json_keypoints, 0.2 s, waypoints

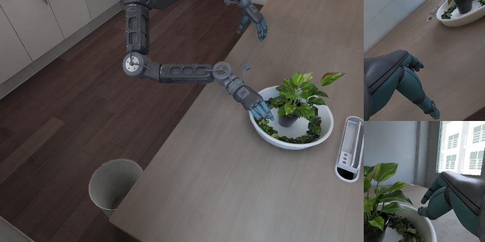R 692 -479 867, 76 -3 -65, 45 -69 56, 2, tips 15 34 124, 16 60 126, 6 44 74, -10 40 66. L 459 -17 854, 0 -2 -100, -99 10 0, 96, tips 15 12 123, 21 -106 124, 4 -106 125, -13 -107 122. Base. Camera 743 -1125 1558, -34 55 -77, 87 49 -4
{"right": {"points": [600.7, -476.2, 944.8, 687.3, -471.8, 861.1, 697.3, -487.1, 873.6], "thumb": [15.1, 34.4, 124.2], "index": [16.0, 59.5, 125.7], "middle": [6.3, 43.7, 74.0], "ring": [-9.9, 40.3, 66.4]}, "left": {"points": [459.4, -15.2, 973.6, 401.7, -11.0, 853.5, 517.1, -23.1, 853.7], "thumb": [15.0, 12.0, 123.1], "index": [21.1, -105.6, 124.2], "middle": [4.0, -106.2, 125.3], "ring": [-12.6, -106.9, 121.5]}, "base": [0.0, 0.0, 0.000]}

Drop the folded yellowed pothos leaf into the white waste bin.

{"right": {"points": [616.3, -466.9, 925.8, 700.7, -463.2, 839.8, 711.2, -477.9, 852.3], "thumb": [15.1, 34.6, 125.0], "index": [15.9, 59.7, 125.8], "middle": [6.3, 43.7, 73.9], "ring": [-10.0, 40.3, 66.5]}, "left": {"points": [459.3, -15.3, 973.7, 401.6, -11.2, 853.6, 517.0, -23.3, 853.8]}, "base": [-0.1, 0.0, 0.000]}
